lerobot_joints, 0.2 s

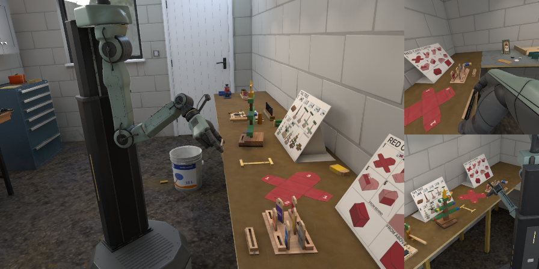R joints -36 -7 132 -35 -82 91, 524 181 166, 52 42 -75, 64 -77 1, 52, tips 20 8 149, 19 104 150, 8 54 76, -13 52 67. Torso joints 634. Base. Camera 1334 -640 601, -71 63 -32, 68 73 -6
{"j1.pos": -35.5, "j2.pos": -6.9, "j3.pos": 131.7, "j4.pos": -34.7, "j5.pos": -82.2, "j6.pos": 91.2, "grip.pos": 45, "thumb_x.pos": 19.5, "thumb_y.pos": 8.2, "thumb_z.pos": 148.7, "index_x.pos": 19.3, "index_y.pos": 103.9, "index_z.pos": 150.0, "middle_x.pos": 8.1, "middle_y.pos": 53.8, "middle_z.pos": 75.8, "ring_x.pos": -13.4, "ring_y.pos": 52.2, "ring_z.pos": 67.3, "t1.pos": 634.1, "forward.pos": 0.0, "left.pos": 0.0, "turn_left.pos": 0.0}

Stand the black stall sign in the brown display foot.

{"j1.pos": -45.6, "j2.pos": -7.1, "j3.pos": 131.1, "j4.pos": -40.8, "j5.pos": -87.1, "j6.pos": 98.7, "grip.pos": 31, "thumb_x.pos": 19.9, "thumb_y.pos": 23.6, "thumb_z.pos": 148.0, "index_x.pos": 20.6, "index_y.pos": 88.1, "index_z.pos": 149.1, "middle_x.pos": 8.2, "middle_y.pos": 53.1, "middle_z.pos": 76.4, "ring_x.pos": -13.4, "ring_y.pos": 52.3, "ring_z.pos": 67.3, "t1.pos": 634.1, "forward.pos": -0.2, "left.pos": 0.0, "turn_left.pos": 0.0}
